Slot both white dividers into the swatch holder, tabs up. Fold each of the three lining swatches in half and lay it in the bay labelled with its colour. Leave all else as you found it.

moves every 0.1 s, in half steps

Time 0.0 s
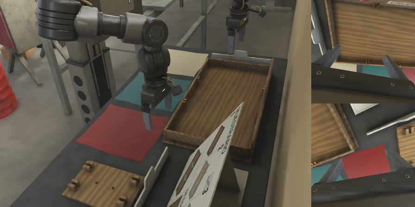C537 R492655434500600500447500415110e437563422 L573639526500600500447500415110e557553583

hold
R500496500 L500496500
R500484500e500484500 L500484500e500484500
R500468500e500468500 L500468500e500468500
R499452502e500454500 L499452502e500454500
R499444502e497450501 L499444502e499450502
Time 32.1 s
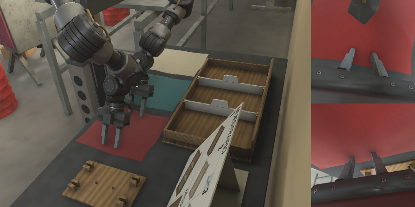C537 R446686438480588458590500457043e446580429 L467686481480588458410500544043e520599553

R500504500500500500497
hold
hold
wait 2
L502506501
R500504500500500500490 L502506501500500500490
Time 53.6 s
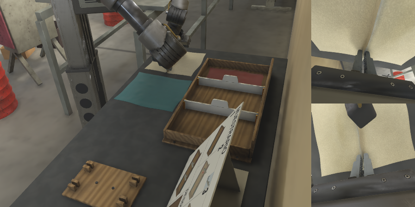C537 R504686572521588543590500457004e503615477 L524686615520588543410499543007e532580618

hold
L500506500498500499495
hold
hold
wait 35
R503492499 L502494501
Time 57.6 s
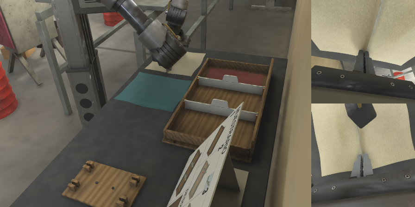C537 R504686572521588543591500457004e503615477 L524686615521588543410500543002e532580618

R503470499 L500472500
R503440502499500502495 L503442499e514450499
R502416501 L502416497e518426497
R505402499500500500500 L506400497e517414498
R509394496 L510394494e513392489
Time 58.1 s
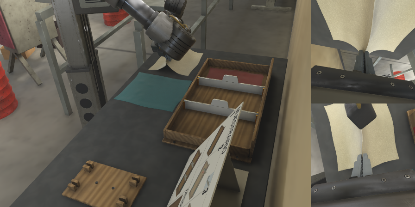C537 R505673572520588543591500457002e512607480 L525674615521588542410501543002e536567618

R515390495 L512392495e509386489
R516390493e584378551 L513390494e502388497
R514404492e574370547 L512404495e501402503
R510424494e556382539 L512422495e491410495
R505452496 L506452497e490436490
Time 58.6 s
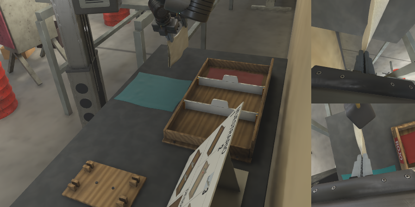C537 R508648570521588543590500457002e530579491 L528648613521588542410500543002e536540617

R502478497 L501478498e493468492
hold
hold
hold
R499500502
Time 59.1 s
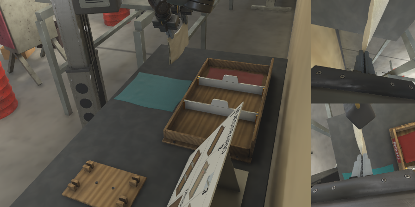C537 R508643570520588543590500457002e531575492 L528643613520588543410500543002e535536616

hold
hold
hold
hold
hold
hold
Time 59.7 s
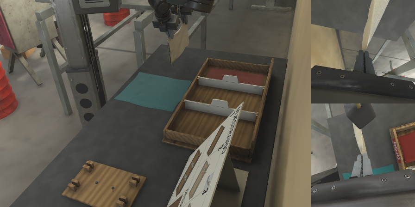C537 R508643570520588543590500457002e531575492 L528643613520588542410500543002e535536616

L500500500
hold
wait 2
B500500495
B500500485
B500500471
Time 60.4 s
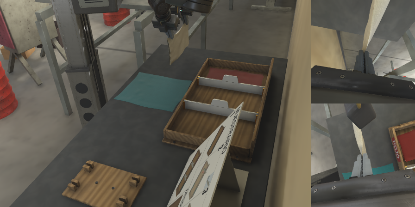C537 R508643569521588542590500456002e530575490 L529644612521588542410500545002e536536614

B500500458
R499500495 L500500496 B500500448
L500500496 B500500438
R499500497500502500500 L499500497 B500500430
B500500424
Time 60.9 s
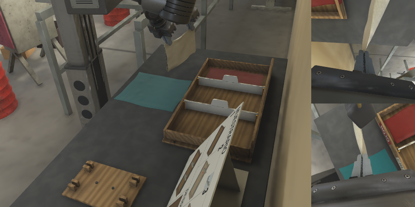C537 R505644551530588537578500437002e512575471 L534644588530588537422500563002e541536592

L498498499 B500500420
B500500417
B500500418
B500500419
L500500500 B500500424
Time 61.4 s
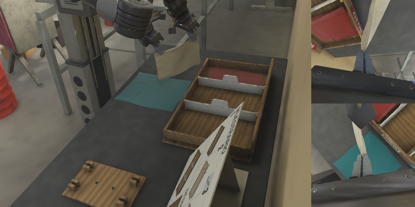C537 R495644529539588527557500418002e479575451 L533643556539588527443500582002e541536559

B500500429
B500500437
B500500448
R501500503 L501500503 B500500459
B500500471
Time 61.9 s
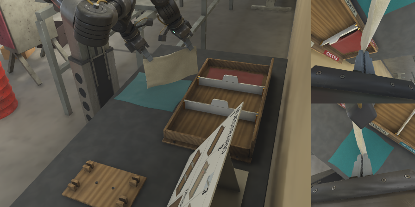C537 R484643517544588519540500408002e452575443 L528643536543588519460500592002e535536535

B500500483
L502500504
hold
R502500501
hold
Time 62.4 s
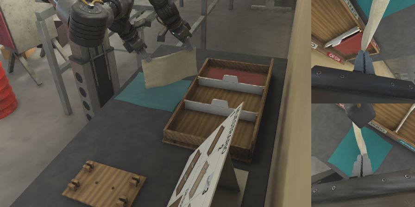C537 R484644516544588518538500407002e449575442 L527644534544588518462500592002e534536532

hold
hold
hold
R512496491500504500500 L514496483500504500500
R525490480500508500500 L533490463500510500500
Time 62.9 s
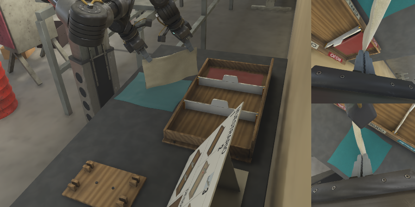C537 R485643515544588517536500407002e449575442 L529643532544588517463500593002e535536532

R541484468500516500500 L550484441500516500500
R551484460500522500500 L561484427500522500500
R555484456500524500500 L566484418500524500500e511478513
R557484457500524500500 L567484416498524499500e508484509
R557484457500524500500 L564484417498526499500e515498511
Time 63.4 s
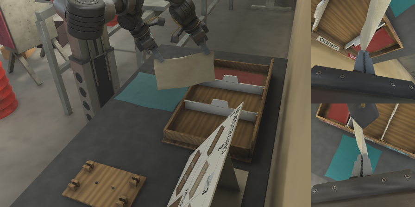C537 R498639505546588509519500402002e449569440 L545639513546588509481500598002e538532535

R557486457500526500500 L564486417498526499500e523508516
R559490458500526500500 L563490419499526502500e524522514
R562492457500524500500 L564492417499524502500e520526509
R562492457500524500500 L562494416498524499500e515528506
R562494457498524499500 L560496417498526499500e511536502
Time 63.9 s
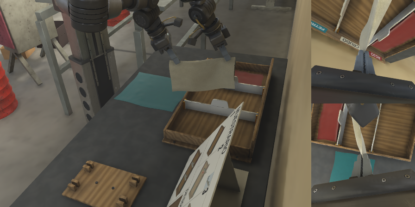C537 R512637495547588500499501400002e451565442 L559637495546589501500499600002e542536538

R559496458498524499500 L557498417498526499500e507542500
R561498459498524499500 L556500419498524499500e500548493
R559508462500526500500 L553508420498526499500e493552489
R554520471500526500500 L545520426498526499500e489560487
R536538486500524500500 L527538446498526499500e492560491
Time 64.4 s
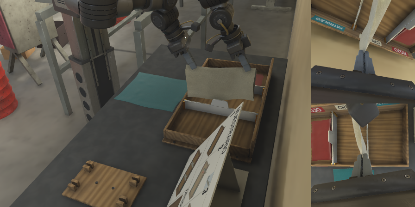C537 R528639485545588489476500403002e457564446 L574639473545589489524500597002e542548535

R520552502500522500500 L510554467498522499500e495558497
R508560514498520499500 L498562483498520499500e500554500
R507560520498518499500 L496562491498518499500
R511560534500512500500 L502560513500514500500
R519552543501506498500 L513554533
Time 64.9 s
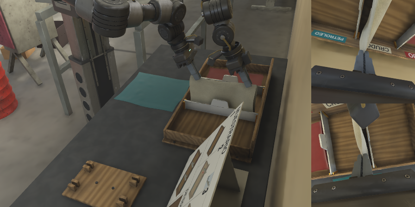C537 R531654490543589483462500407002e463574455 L575653472544588483538499593002e541561536

R521550551 L521550547499504502500
R523548557500502500500 L522550554
R523546557 L524546555
R524546555e526530559 L522550554
R521548551e523526557 L521548551e532534544
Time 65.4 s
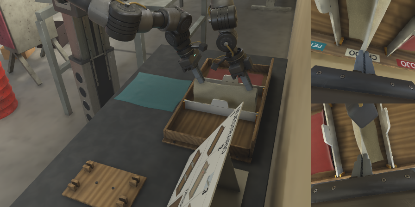C537 R537666503543588482461500408002e469584468 L580666485543588482539500592002e551566546

R522546550501502498500e521526556 L521548547500502500500
R519548548e513536554 L520548546
R518546545e503546550 L518546541
R516546540e500542548 L516544540
R513544533 L514546536e511534529
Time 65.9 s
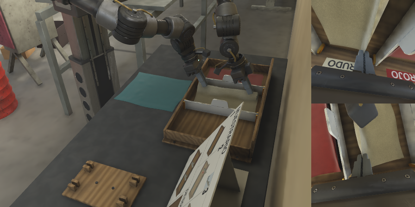C537 R542678514543588482460500408002e472593482 L585678496543589482540500592002e556574554

R513540530 L513542530e510538531
R510536527500500500513 L511536525500500500513e507534525
R507522516 L507520516
L501510505
hold
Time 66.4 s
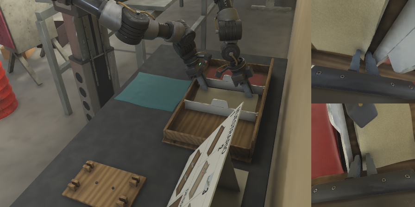C537 R544684519543588482460500408015e473596490 L587684500543589482539500592015e558580559

hold
hold
hold
hold
R491478504500500500504 L491478504498500499504
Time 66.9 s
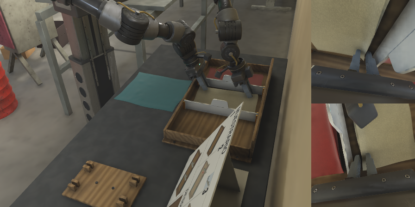C537 R543684519543588482460500408015e473596489 L587684500543589482540500592015e557580559

R479454509e494496478 L480454507
R469426514e489498471 L470424513
R459412515499498502523e493494473 L461412519502498501523
R447412511498490499500e492486465 L454410524502490501500
R440426504498482499500 L450428531501482498500
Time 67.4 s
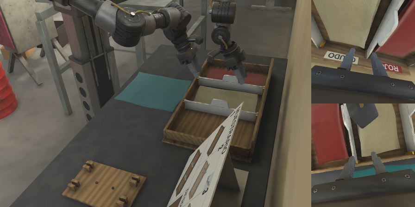C537 R535667521544588483463500407042e471594482 L579667504543588482537501593042e564568563

R430452494500472500500e478486439 L446452538501472498500
R426474485499466502500e473476427 L444474541502466501500
R422490478499462502500e462478418 L442490545502460501500e478490462
R427496479499460502500 L443498543502458501500e471482451
R430502481501460503500 L441502547502458501500e462474441
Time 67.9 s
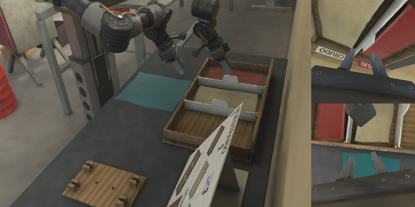C537 R516660518547588497494499400042e463591464 L564660515547588496506501600042e561564557

R434502478502460501500 L438502547500458500500e460474442
R437504477502460501500e421514429 L436504546501460498500e458480446
R439506478500460500500e416518438 L434506547503458499500e456484445
R443506479500460500500e419514444 L429506547502458501500e450484446
R445508480500460500500 L427508546502458501500e448484447
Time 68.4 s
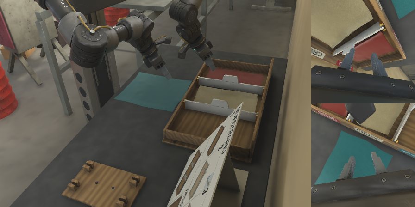C537 R500661512545588513529499404042e444593448 L547661526545588512472501596042e551558544

R449508480500460500500 L425510547502460501500e449490452
R451510481500460500500 L423512546502458501500e452500459
R454512483502460501500 L419514544502458501500e457510466
R456516484502460501500 L418516543502458501500e454516467
R460516486500460500500 L417516540500460500500e457518471
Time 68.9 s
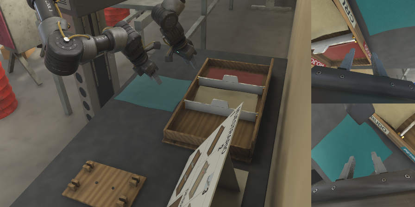C537 R488664507538588528560500420042e428593438 L527664537538588528440501580042e539558534

R459518488500460500500 L414518538500460500500e467532481
R460518489500460500500 L412518537502460501500e470538485
R462520490500460500500 L411520534502460501500e474540489
R465520493500460500500 L410522531500460500500
R467518493500462500500 L410520529500462500500
